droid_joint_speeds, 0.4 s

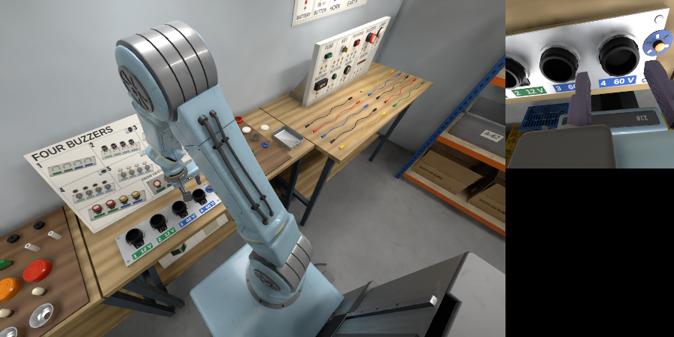R joints -14 26 -5 127 -3 32 -7, 447 67 880, -1 0 -100, 6 -100 0, 51. Torso joints 483. Base. Camera -1 135 1466, 49 -41 -77, -65 -76 0

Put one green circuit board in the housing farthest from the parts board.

[0.69, 0.09, 0.02, -0.13, -0.02, 0.04, -0.86, 0.74, 0.002, 0.000, 0.000, 0.000]
